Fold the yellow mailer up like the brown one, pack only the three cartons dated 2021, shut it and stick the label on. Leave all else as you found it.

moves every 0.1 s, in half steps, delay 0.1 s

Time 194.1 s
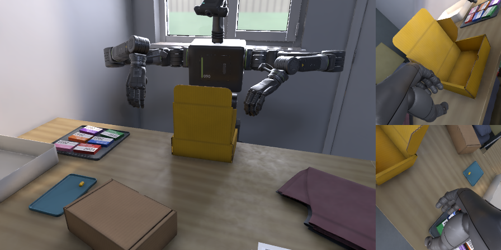C524 R453589517497597525497525403062t515508624i521585626m504585625r487586621l473588609e411557590 L567593494481597488582522553026t515473624i521433625m504432625r488432622l472430609e663554551

R385506468476522503500e484508551
R387506468476520501500e488504545
R385506470474520501500
R385506470474520501500
R409504478480518503500
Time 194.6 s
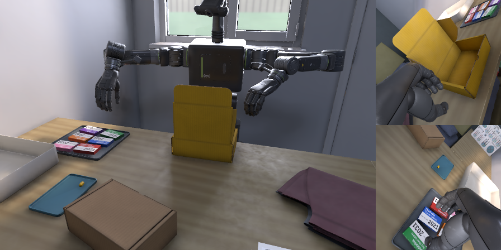C524 R424591508499600505479505402062t515508624i521585626m504585625r487586621l473588609e407559603 L567593494481597488582522553026t515473624i521433625m504432625r488432622l472430609e663553551

R453502488
R488498496
R502496500498500500500
hold
hold
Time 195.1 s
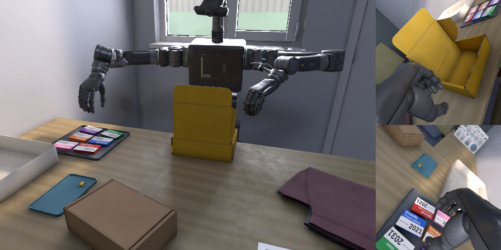C524 R412592504498600497472496404062t515508624i521585626m504585625r487586621l473588609e406561605 L566593494481597488582522553026t515473624i521433625m504432625r488432622l472430609e663553551

hold
hold
hold
R502498504
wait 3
R493520480500498500500t500502500i500498500m500498500r500498500l500498500
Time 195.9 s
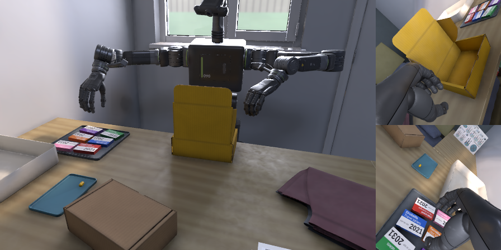C524 R412592505498600496472496404062t515508624i521585626m504585625r487586621l473588609e406561606 L566593494481597488582522553026t515473624i521433625m504432625r488432622l472430609e663553551

R484546459500496500500t500505500m500499500
R480564445500494500500t500502500m500498500
R480562445500494500500t500506500i500497500m500498500
R480560445498494500500t500499500i499500500m500499500
R480558447498494502500i500501500
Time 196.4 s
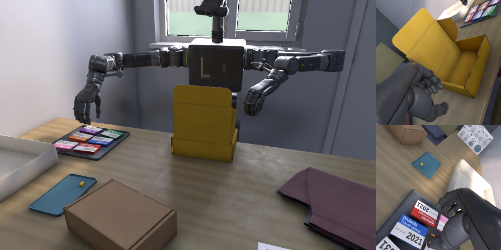C524 R408603495499600497475497403057t515512624i521583626m504583625r487584621l473586609e408564598 L566593494481597488582522553026t515473624i521433625m504432625r488432622l472430609e663553551

R480560447498494502500i500501500e520518449
R480556451
R487538466
hold
hold
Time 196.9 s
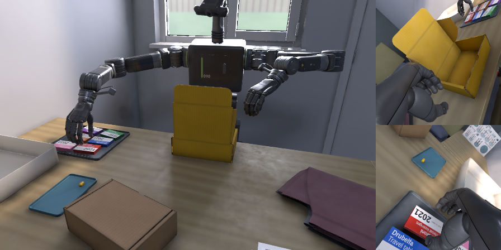C524 R403617483498600496479496402058t515511624i521583626m504583625r487584621l473586609e413569587 L566593494481597488582522553026t515473624i521433625m504432625r488432622l472430609e663553551

hold
R500496502500498500500
R500498502
hold
hold
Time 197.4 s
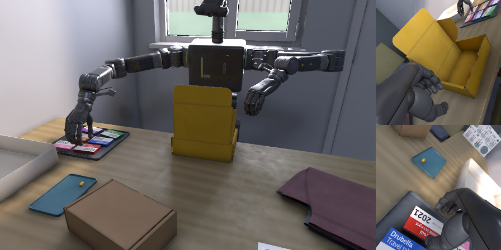C524 R403617483498600496480496402058t515511624i521583626m504583625r487584621l473586609e413569587 L567593494481597488582522553026t515473624i521433625m504432625r488432622l472430609e663553551

R502510502
R502524500
R502530500
R500526500
R500520498
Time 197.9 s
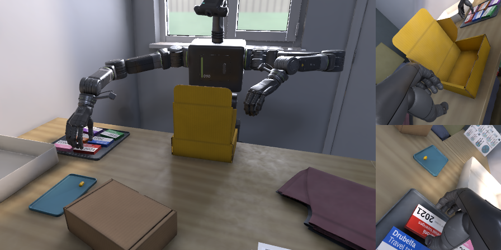C524 R403621482498600496480496402058t515511624i521583626m504583625r487584621l473586609e413571586 L567593494481597488582522553026t515473624i521433625m504432625r488432622l472430609e663553551

R500516498
R500510498
hold
hold
R502496502
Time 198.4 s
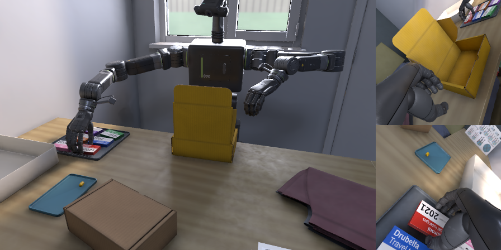C524 R403625482498600496480496402058t515510624i521583626m504583625r487584621l473586609e414572585 L567593494481597488582522553026t515473624i521433625m504432625r488432622l472430609e663553551

hold
Rt500505500i500495500m500495500r500495500l500495500
hold
Rt500505500i500495500m500495500r500495500l500495500
Rt500501500i500499500m500501500r500495500l499495500
Rt500506500i500498500m500499500
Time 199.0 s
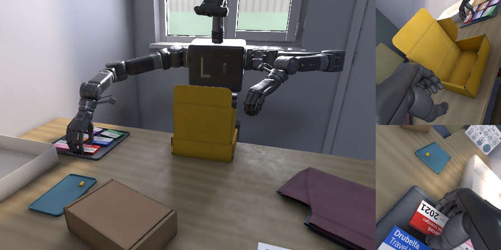C524 R403625482498600496480496402052t515513624i521580626m504580625r487579621l473581609e414572586 L567593494481597488582522553026t515473624i521433625m504432625r488432622l472430609e663553551

Rt500510499i500496499
Rl500499500
Ri500495500m500497500r500497500l500498500
Ri500494500m500496499
hold
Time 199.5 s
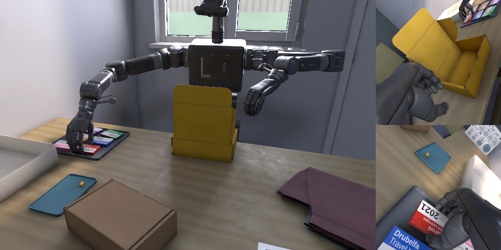C524 R403625482498600496480496402051t515515624i521580625m504580625r487576621l472577609e414572586 L567593494481597488582522553026t515473624i521433625m504432625r488432622l472430609e663553551

Rr500499500
hold
R500492502
R500478502
R500460502
R502446502t500507499i500496499m500496500l500498500
R502436502t500508499i500496499
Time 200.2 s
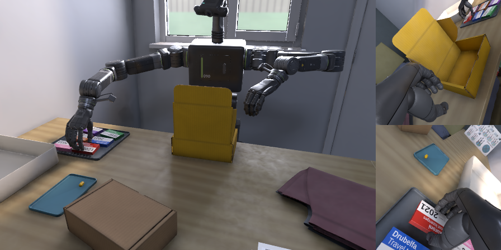C524 R403622482498600496480496402046t515517624i521576625m504579625r487574621l472576609e413571586 L566593494481597488582522553026t515473624i521433625m504432625r488432622l472430609e663553551

R502428500
R500440502l500499500
R502464502e500482498
R500488502
hold
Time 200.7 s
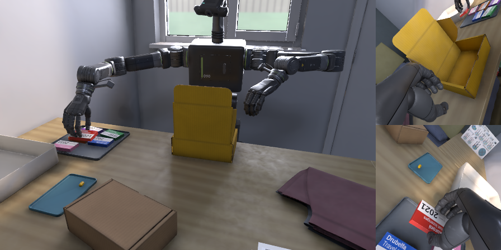C524 R403608482498600496480496402045t515517624i521576625m504578626r487574621l472574609e413566586 L567593494481597488582522553026t515473624i521433625m504432625r488432622l472430609e663553551

hold
R502520502
R502542502
R502558502
R500554500
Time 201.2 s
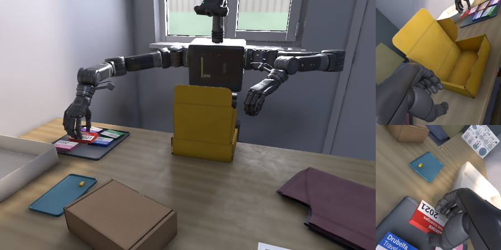C524 R403614482498600496480496402045t515517624i521576625m504578626r487574621l472574609e413569586 L567593494481597488582522553026t515473624i521433625m504432625r488432622l472430609e663553551

R500548502
R500538502
R502526502
R502516502
R502508502
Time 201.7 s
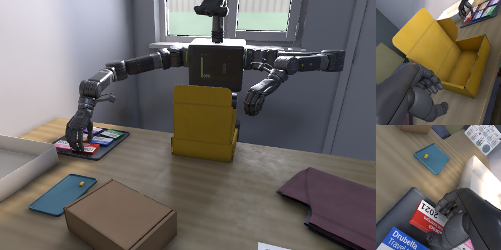C524 R403623482498600496480496402045t515517624i521576625m504578626r487574621l472574609e414572586 L566593494481597488582522553026t515473624i521433625m504432625r488432622l472430609e663553551

hold
hold
hold
R500504500504500498500t501504500i500498500m500498500
R502502498506500498500t500501500i500501500m500500501
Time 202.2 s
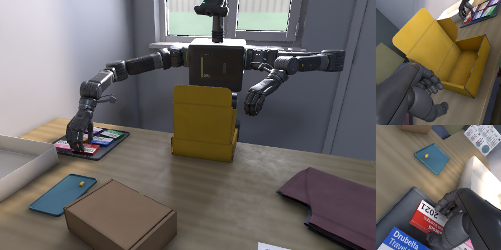C524 R403624482498600495480495402045t515517624i521576625m504578625r487574621l472574609e414572586 L567593494481597488582522553026t515473624i521433625m504432625r488432622l472430609e663553551

R502500496506500498500t500499500m500501500r500501500l500501500
R502498496506500498500t500499500i500503500m500503500r500502500l500502500
R502498496t500498500i500503500m500504500r500503500l500503500
R502498498504500498500t500498500i500504500m500505500r500504500l500504500
R502502500t500493500i500509500m500506500r500510500l500511500
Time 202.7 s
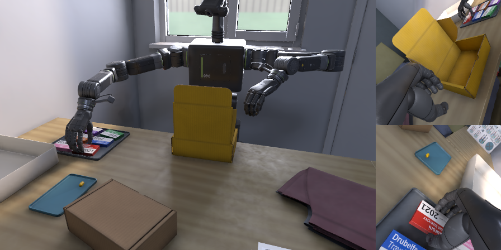C524 R404624480500600499479499402050t515514624i521578625m504581625r487577621l472576609e415572583 L566593494481597488582522553026t515473624i521433625m504432625r488432622l472430609e663553551

R502506502t500494500i500509500m500504500
R500510502i500509500
R500510502i500502500l500503500
R500506502i500499500l500502500
hold
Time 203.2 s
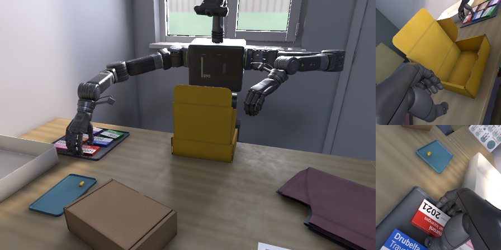C524 R404626480500600500479500402063t515508624i521587625m504585625r487586621l472587609e416573582 L567593494481597488582522553026t515473624i521433625m504432625r488432622l472430609e663553551

Ri500499501
Rm500502501
hold
Rt500506500i500496500m500496501r500495500l500495500
R500500504i500497499m500495500
Ri500497499r500495500
Rt500504500i500495500m500495500r500495500l500496500
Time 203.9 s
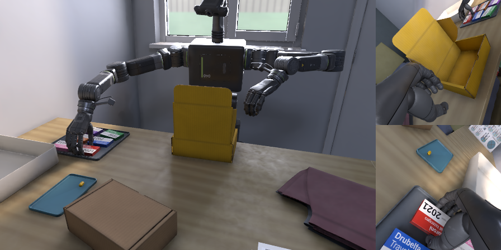C524 R404626481500600500479500402054t515513624i521582625m504580625r487581621l473583609e416573582 L566593494481598488582522553026t515473624i521433625m504432625r488432622l472430609e663553551

Rt500499500i500495500m501500500r500495500l500496500
Ri500495500r500495500l500496500
Rt500503500i500499500m500499500l500496500
Rt501510499i500499500m500498499
R500490502t501512499i500499500m500497499r501500500
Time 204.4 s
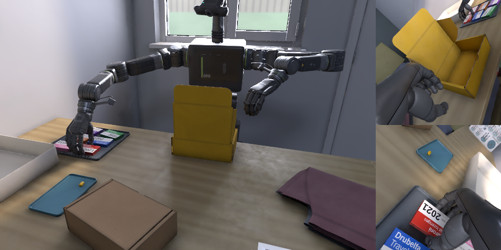C524 R404626481500600500479500402054t515511624i521579625m504579625r487577621l473578609e416573582 L567593494481597488582522553026t515473624i521433625m504432625r488432622l472430609e663553551

R502476502t500511499i500497500m500497500
R502460502i500495500m500497500r500499500l500499500e496480500
R502448502e496474500
R500438502
R500428502
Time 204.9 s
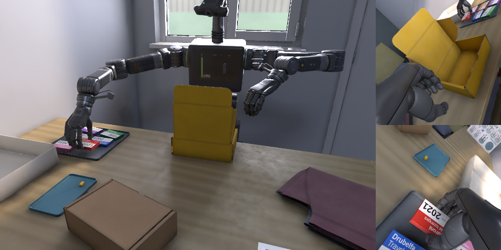C524 R404619481500600500479500402051t515514624i521580626m504579625r487578622l473576609e415570583 L566593494481597488582522553026t515473624i521433625m504432625r488432622l472430609e663553551

R500440502
R502464502
hold
R502498500
hold
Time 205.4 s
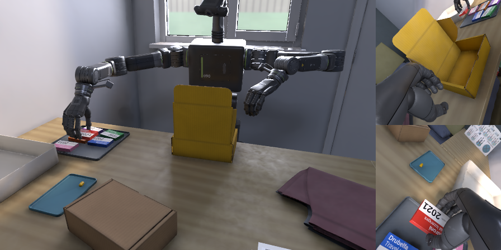C524 R404609481500600500479500402051t515514624i521580626m504579625r487578622l473576609e414566583 L567593494481597488582522553026t515473624i521433625m504432625r488432622l472430609e663553551

R504494504 L502496502
R527472515 L516488495498498502500
R553452528 L530480487496494504500
R584458541 L539474482496492506500
R600478550 L541474482496492506500
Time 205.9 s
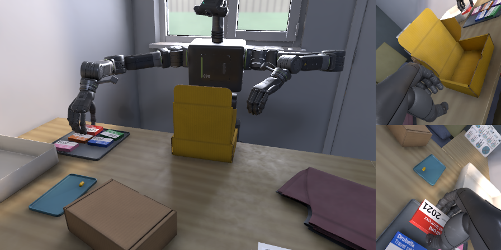C524 R410604484500600500479500402051t515514624i521580626m504579625r487578622l473576609e413565585 L570591492480597486580524554026t515473624i521433625m504432625r488432622l472430609e665554553

R608494554e485494533 L539472482494492506500
R608498554e489492524 L537474483494492506500
R610496554 L537474483496492506500
R610496552 L539474482496492506500
R608496552t498509499 L539472480496492506500
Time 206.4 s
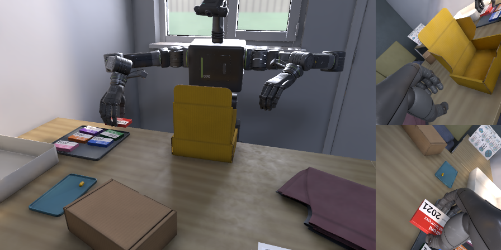C524 R437602496500600499479499402051t515514624i521580626m504579625r487578622l473576609e410563592 L579584488476595481575531559026t515473624i521433625m504432625r488432622l472430609e668555559

R608496554 L535476483496494504500
R608496554 L524482489496496502500
R608496550
R612498544e522494451
R613498532e533492435
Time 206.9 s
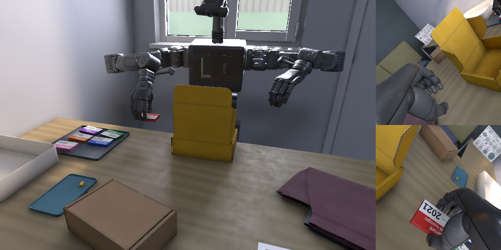C524 R464602509500600499479499402051t514514624i521580626m504579625r487578622l473576609e411564589 L585580484474594478572534561026t515473624i521433625m504432625r488432622l472430609e670556563

R617496513t501509499e549494416
R620498497e566498401
R617498483e578498399
R615498475e586498403
R615498471500500500500e593498410
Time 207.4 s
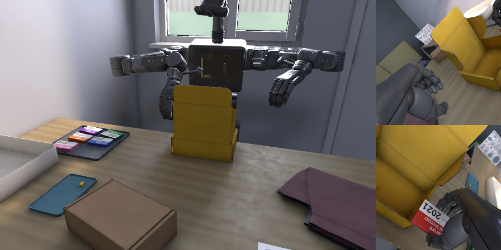C524 R493602509500600500479500402051t515514624i521580626m504579625r487578622l473576609e424563569 L585581484474594478572534561026t515473624i521433625m504432625r488432622l472430609e670556563

R613498474e595498420
R615498473e603496428
R615498473e606496436
R613500472e610496444
R607502464e606498454
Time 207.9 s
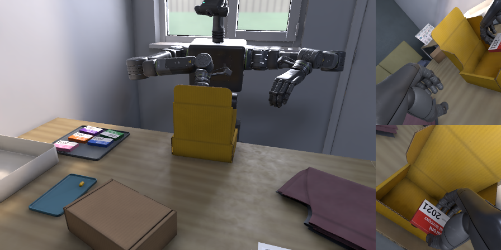C524 R521602502500600500479500402051t515514624i521580626m504579625r487578622l473576609e448562549 L585581484474594478572534561026t515473624i521433625m504432625r488432622l472430609e670556563

R576506441
R541516420
R511544428
R498570450
R495588476e508544502
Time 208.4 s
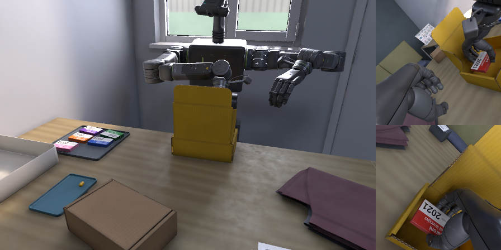C524 R536608486500600501479501402051t515514624i521580626m504579625r487578622l473576609e467563542 L585581484474594478572534561026t515473624i521433625m504432625r488432622l472430609e670556563

R494590490e504544504
R496572498
R496548500
R498522500
R498508502
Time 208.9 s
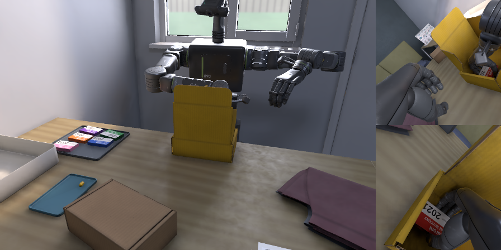C524 R535626484500600500479500402051t515514624i521580626m504579625r487578622l473576609e468573542 L585581484474594478572534561026t515473624i521433625m504432625r488432622l472430609e670556563

hold
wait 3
R496496502
hold
R496496502
hold
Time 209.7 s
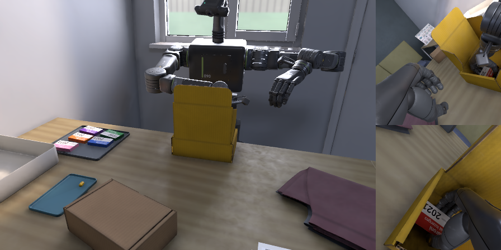C524 R535626484500600500479500402051t515514624i521580626m504579625r487578622l473576609e467574543 L585581484474594478572534561026t515473624i521433625m504432625r488432622l472430609e670556563

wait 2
Rt500504500i500498500m500498500r500499500
R498496502t499500500i500499500m500499500r500499500
Rt500499500i500501500m500501500r500501500l500501500
Rt500499500i500502500m500502500r500502500l500502500
Rt500499500i500503500m500503500r500503500l500503500
Rt500498500i500503500m500503500r500504500l500504500
Rt500496500i500504500m500505500r500507500l500510500
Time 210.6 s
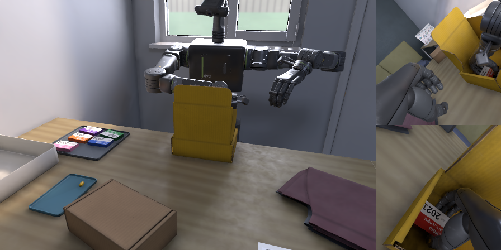C524 R534626484500600500479500402056t515511624i521582626m504581626r487580622l473578609e467574543 L585581484474594478572534561026t515473624i521433625m504432625r488432622l472430609e670556563

Rl500508500
hold
Rr500501500l500502500
hold
hold
R498496502
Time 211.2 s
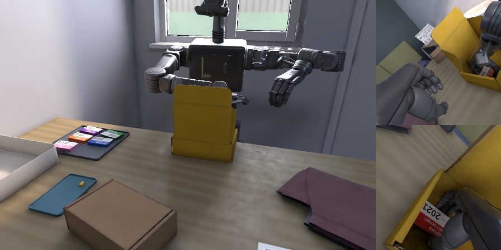C524 R534626484500600500479500402063t515508624i521585626m504586626r487586622l473589609e467573543 L585581484474594478572534561026t515473624i521433625m504432625r488432622l472430609e670556563

Rl499502499
R498474504
R500436506
R500402510e500448494
R501392518l500503499e500440494
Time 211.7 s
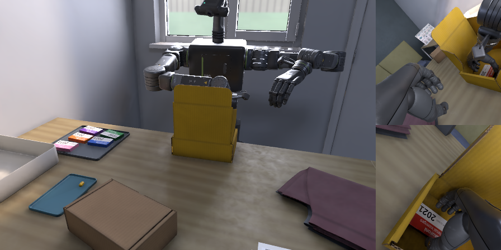C524 R534618484500600500479500402063t515507624i521586626m504586626r487586622l473587610e467571542 L585581484474594478572534561026t515473624i521433625m504432625r488432622l472430609e670556563

R498410540t500501500l500503499e490452498
R493438574e476470505
R467466585l499503499
R431482571
R400492550
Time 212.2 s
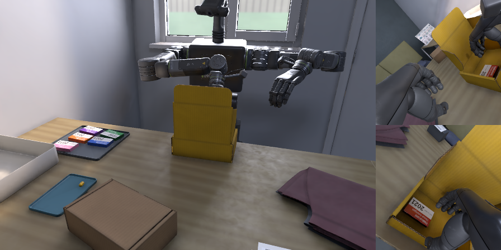C524 R531602497500600499479499402063t515508624i521586626m504586626r487586622l473588610e461561543 L585580484474594478572534561026t515473624i521433625m504432625r488432622l472430609e670556563

R385496537e398502550
R383498533e398500558
R387496530e402498566
R387496530e411502572
R385494531e413500581
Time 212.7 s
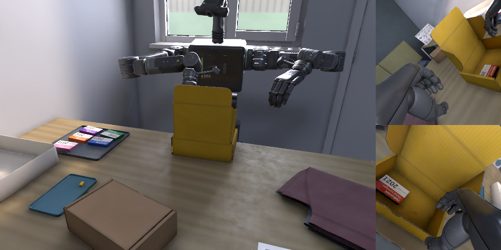C524 R504601506500600500479500402063t515508624i521586626m504586626r487586622l473588609e437562556 L585581484474594478572534561026t515473624i521433625m504432625r488432622l472430609e670556563

R385498531e415502589
R383496529e424500595
R385496521500502500500e432500597
R384496511
R384500497
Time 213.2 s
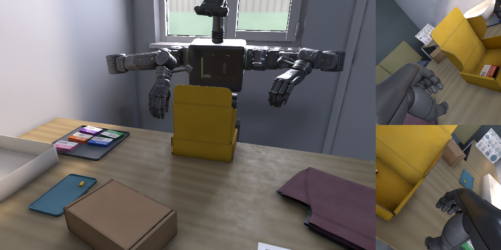C524 R473600512500600500478500402063t515508624i521586626m504586626r487586622l473588609e414562583 L585580484474594478572534561026t515473624i521433625m504432625r488432622l472430609e670556563

R385504482500502500500
R387504472
R387502470500502500500
R387502470500502500500
R387502470500504500500e491496528
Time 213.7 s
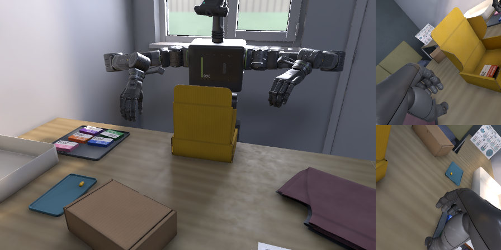C524 R448602507501600500478500403063t515508624i521586626m504586626r487586622l473588609e409563595 L585581484474594478572534561026t515473624i521433625m504432625r488432622l472430609e670556563

R389502470e493494522
R389502470
R395516472498502502500
R405534476
R429558483
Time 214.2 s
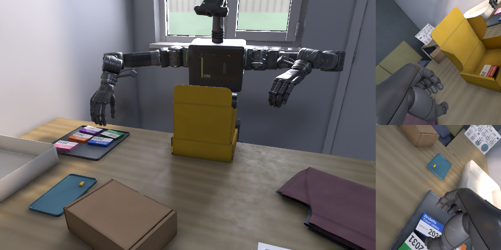C524 R421604499500600500475500403063t515508624i521586626m504586626r487586622l473588609e407563599 L585581484474594478572534561026t515473624i521433625m504432625r488432622l472430609e670556563

R460578492500502500500
R486570497
R498540500
hold
hold
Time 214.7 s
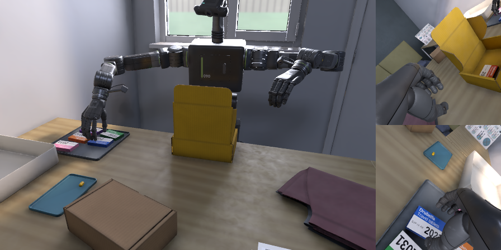C524 R413618497500600500475500403063t515508624i521586626m504586626r487586622l473588609e408568599 L585581484474594478572534561026t515473624i521433625m504432625r488432622l472430609e670556563

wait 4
R502498502
hold
R502498502
hold
hold
R500510502
R498524502
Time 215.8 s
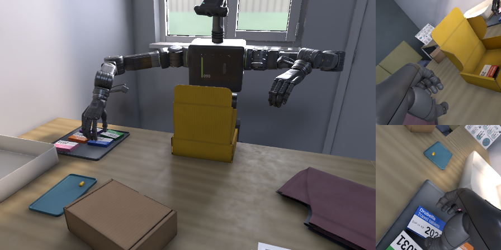C524 R413618497500600500475500403063t515508624i521586626m504586626r487586622l473588609e408568599 L585581484474594478572534561026t515473624i521433625m504432625r488432622l472430609e670556563

R498530502
R498526502
R500522502
R500518502
hold
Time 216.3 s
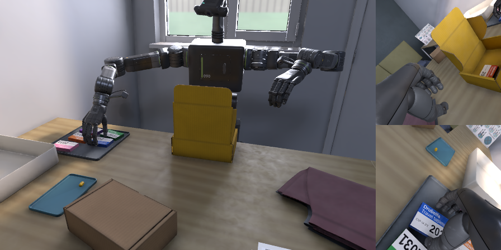C524 R413625497500600500475500403063t515508624i521586626m504586626r487586622l473588609e408570599 L585581484474594478572534561026t515473624i521433625m504432625r488432622l472430609e670556563

hold
R500498502
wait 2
Rt500505500i500496500m500495500r500495500l500498500
Rl500498500
Rt500505500i500496500m500495500r500495500
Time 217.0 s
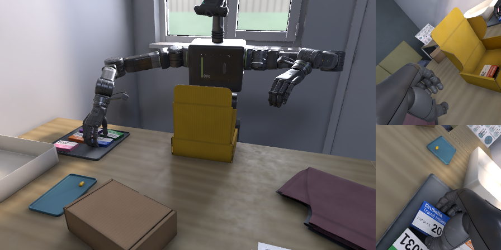C524 R413626497500600500475500403059t515510624i521584626m504584626r487584622l473586610e408571599 L585580484474594478572534561026t515473624i521433625m504432625r488432622l472430609e670556563

Rt500504500i500496500m500495500r500495500
Rt500504500i500495500m500495500r500495500l499503498
Rt500499500i500495500m500500499r500495500
Rt500502500i500500499m500499500r500496500l499508498
Rt500508499i500499499m500499499r500499500
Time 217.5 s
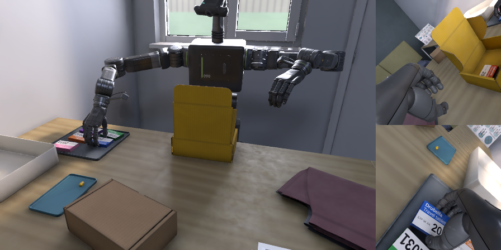C524 R413626497500600500475500403053t515511624i521579626m504579625r487578622l474583611e408571599 L585581484474594478572534561026t515473624i521433625m504432625r488432622l472430609e670556563

Rt501512499i500498499m500497499
Rt500510499i500497500m500498499
Ri500495500m500496500
hold
hold
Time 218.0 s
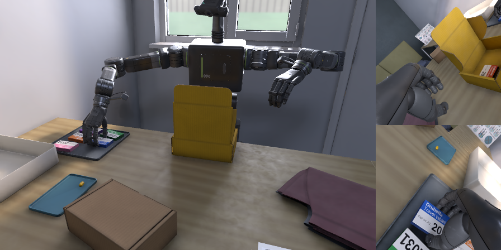C524 R413626497500600500475500403051t515514624i521579625m504579626r487578622l473591609e408571599 L585581484474594478572534561026t515473624i521433625m504432625r488432622l472430609e670556563

Ri500496500
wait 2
R500490502
R500476502e498486500
R500460502
R502446502
R502436502
